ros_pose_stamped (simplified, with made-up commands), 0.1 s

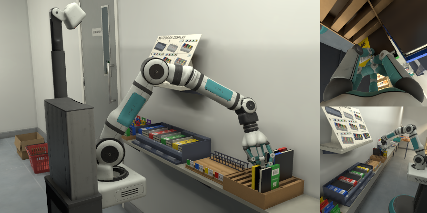R 572 -321 136, 0 -38 -93, 0 -93 38, 19, tips 0 -11 144, -15 4 116, 12 17 145, -12 17 146, 20 8 90. Base. Camera -465 -1173 637, 54 82 -19, 84 -55 -2
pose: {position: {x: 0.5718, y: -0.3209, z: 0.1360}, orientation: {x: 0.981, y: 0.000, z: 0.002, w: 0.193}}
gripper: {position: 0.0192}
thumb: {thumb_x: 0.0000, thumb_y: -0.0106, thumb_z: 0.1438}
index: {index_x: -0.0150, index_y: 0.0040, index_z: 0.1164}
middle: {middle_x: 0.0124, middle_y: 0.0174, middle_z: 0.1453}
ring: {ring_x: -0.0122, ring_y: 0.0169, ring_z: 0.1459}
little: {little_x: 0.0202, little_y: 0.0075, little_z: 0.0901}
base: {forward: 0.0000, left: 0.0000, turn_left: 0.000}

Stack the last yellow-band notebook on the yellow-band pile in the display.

pose: {position: {x: 0.5719, y: -0.3210, z: 0.1363}, orientation: {x: 0.981, y: 0.000, z: 0.003, w: 0.193}}
gripper: {position: 0.0031}
thumb: {thumb_x: 0.0000, thumb_y: 0.0074, thumb_z: 0.1334}
index: {index_x: -0.0172, index_y: 0.0053, index_z: 0.1123}
middle: {middle_x: 0.0045, middle_y: 0.0057, middle_z: 0.1375}
ring: {ring_x: -0.0040, ring_y: 0.0052, ring_z: 0.1383}
little: {little_x: 0.0202, little_y: 0.0066, little_z: 0.0937}
